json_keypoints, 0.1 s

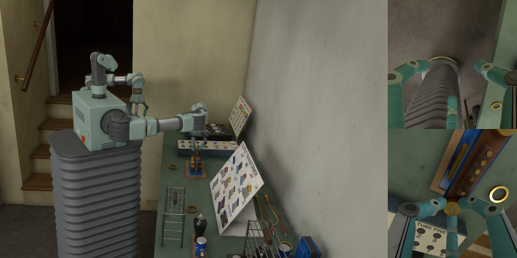R 584 -22 963, 0 0 -100, -84 54 0, 21, tips 0 -19 146, 16 10 146, -16 9 146. L 399 401 1049, 1 0 -100, 100 0 1, 81, tips 0 48 146, 42 -25 146, -42 -24 147. Base. Camera -449 -1477 1779, 53 77 -36, 84 -54 8
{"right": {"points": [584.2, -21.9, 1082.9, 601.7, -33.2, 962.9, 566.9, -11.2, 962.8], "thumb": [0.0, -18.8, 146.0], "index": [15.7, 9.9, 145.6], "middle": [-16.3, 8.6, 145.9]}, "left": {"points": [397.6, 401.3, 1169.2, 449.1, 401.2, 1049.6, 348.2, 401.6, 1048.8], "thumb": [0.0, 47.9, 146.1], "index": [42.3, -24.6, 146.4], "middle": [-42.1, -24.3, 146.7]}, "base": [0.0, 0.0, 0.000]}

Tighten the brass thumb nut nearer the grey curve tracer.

{"right": {"points": [584.9, -21.0, 1083.4, 595.6, -29.0, 963.5, 574.2, -13.8, 963.4], "thumb": [0.0, 4.5, 132.6], "index": [-10.8, -6.2, 127.0], "middle": [12.7, -7.4, 125.9]}, "left": {"points": [397.5, 401.3, 1169.3, 448.7, 401.2, 1049.7, 348.3, 401.5, 1048.9], "thumb": [0.0, 47.8, 146.1], "index": [42.0, -24.4, 146.4], "middle": [-41.8, -24.0, 146.7]}}
